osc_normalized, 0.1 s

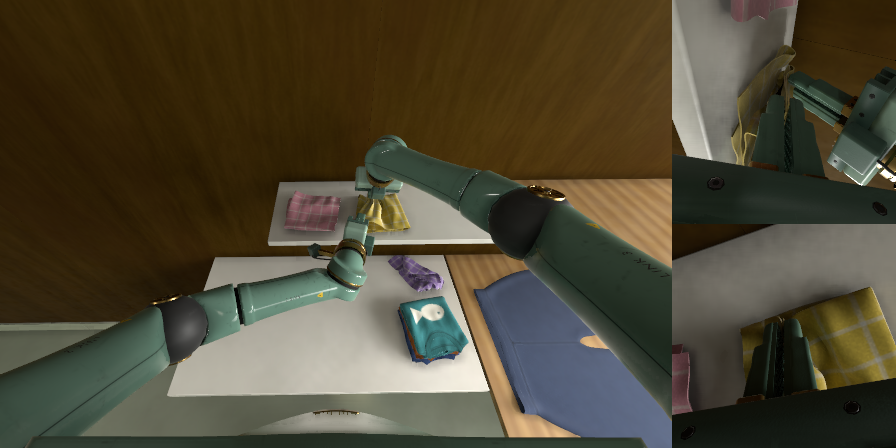R 660 -103 1192, 47 0 -88, -5 -100 -3, 3. L 560 -62 1193, 95 -23 -21, 19 -10 98, 3. Base. Head 0 48. Camera 91 0 1695, 67 0 -74, 0 -100 0

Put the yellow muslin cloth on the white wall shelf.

[0.000, 0.003, -0.016, -0.017, 0.014, -0.003, 0.95, 0.004, 0.000, -0.020, -0.022, 0.019, 0.003, 1.00, 0.000, 0.000, 0.000, 0.000, 0.000]
